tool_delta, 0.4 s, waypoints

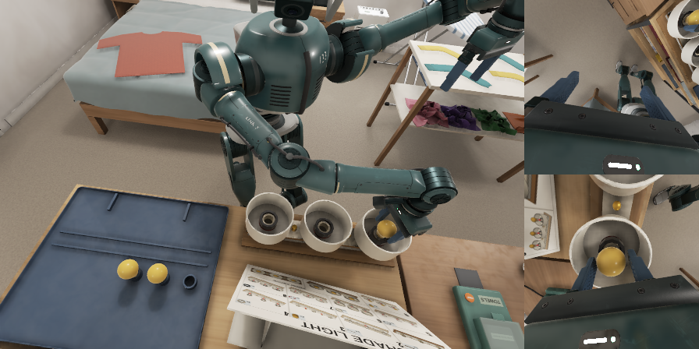R 380 608 274, -1 100 -2, -22 2 97, 55. L 531 335 562, 0 100 0, -89 0 -46, 110. Base. Camera 736, 5 81 58, 100 -7 0

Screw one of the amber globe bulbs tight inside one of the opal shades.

R500499500500500442500 L500500500 B500500500
